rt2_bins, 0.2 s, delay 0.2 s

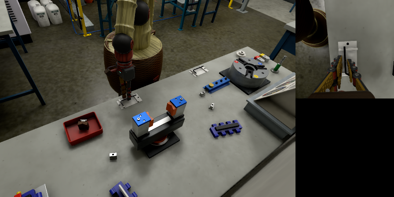R 245 -318 32, 10 -3 -99, 94 -32 11, 15. Camera 684 -769 692, -39 56 -73, 78 63 7

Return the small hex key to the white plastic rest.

0 128 128 128 128 128 128 226
